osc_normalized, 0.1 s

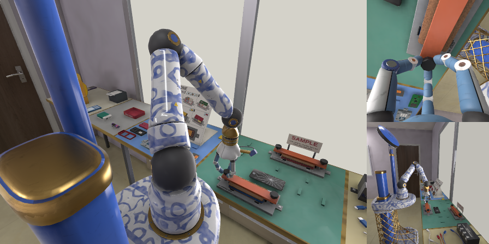R 372 -24 58, 0 0 -100, -97 23 0, 22, tips 0 -19 145, 18 10 146, -15 9 146. Base. Camera -211 -231 623, 71 51 -48, 57 -82 -3

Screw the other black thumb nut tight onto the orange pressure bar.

[-0.006, -0.003, 0.005, 0.000, 0.002, 0.064, 0.90, -0.006, -0.018, 0.012, 0.024, 0.014, 0.031, -0.023, 0.014, 0.038, 0.000, 0.000, 0.000]
